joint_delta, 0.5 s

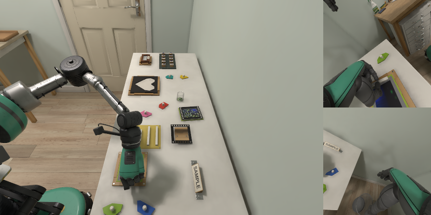R joints 127 35 -70 98 73 -104 64, 572 -98 1044, 0 -1 -100, 99 -11 0, 96, tips 15 -12 123, 21 106 124, 4 106 125, -13 107 122, -28 104 102. L joints -51 125 67 95 128 -55 -49, 574 166 818, 0 0 -100, -25 97 0, 0, tips 18 -35 106, 19 -54 108, 7 -44 66, -10 -41 59, -22 -40 53. Torso joints 102. Base. Camera 730 -74 1410, -14 72 -68, 98 20 1

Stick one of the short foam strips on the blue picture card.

Rt500500500 L497496494505494512507501t501496498i500502499m500500500r500501501l501500501 B500500500
